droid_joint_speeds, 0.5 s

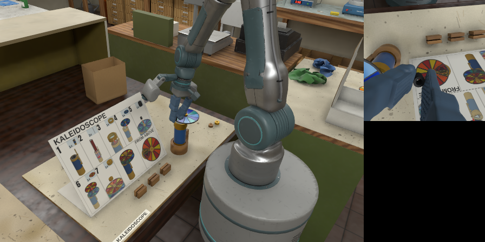R joints 9 13 138 21 28 -13, 393 -15 244, 7 16 -98, 25 95 17, 14. Torso joints 265. Camera -224 640 849, 54 -62 -57, -73 -68 5

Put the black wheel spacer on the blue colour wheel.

[0.51, 0.16, -0.24, 0.32, 0.06, 0.24, 0.90, 0.000]
